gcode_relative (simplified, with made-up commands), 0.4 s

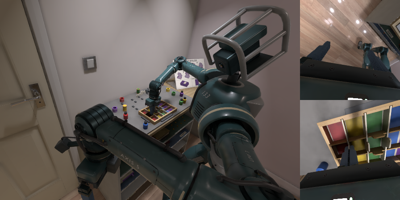R 396 -183 49, 1 0 -100, -48 -88 0, 2. L 375 450 245, 0 0 -100, 0 -100 0, 110. Base. Camera 221 643 650, 20 -84 -51, -96 -28 8

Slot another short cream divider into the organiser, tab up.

T1 G91 G1 X0.0 Y0.0 Z0.0 A0.0 B0.0 C0.0 S14.9
